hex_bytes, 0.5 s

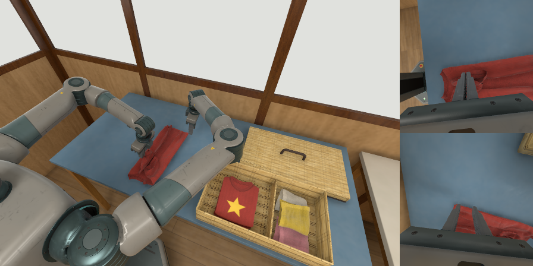R -42 756 750, -12 98 15, -30 11 -95, 37. L -308 787 588, -29 95 12, 38 0 92, 3. Base. Camera 1658, 1 72 69, 100 -1 0

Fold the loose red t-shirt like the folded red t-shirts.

800800800800800800B696CE7FF8517F49397F9FFF800800800
